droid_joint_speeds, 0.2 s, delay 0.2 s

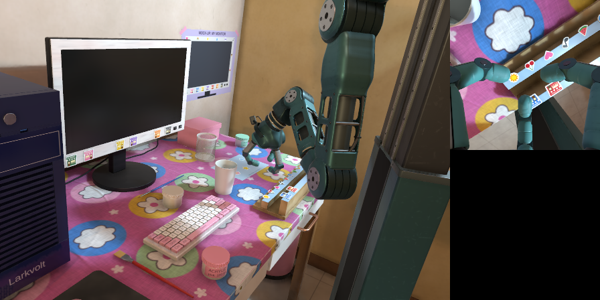R joints 67 -18 142 31 -100 111, 204 -201 127, -4 -27 -96, -98 -15 9, 41, tips 0 -28 137, 25 14 137, -25 15 137. Torso joints 688. Base. Camera 188 798 548, 14 -92 -36, -98 -19 11

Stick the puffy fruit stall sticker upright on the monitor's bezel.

[1.02, 0.03, -0.29, 0.31, -0.16, 0.00, 0.73, 0.000, 0.000, 0.000, 0.000, 0.000, 0.000, 0.000, 0.000, 0.000, 0.000, 0.000, 0.000, 0.00]
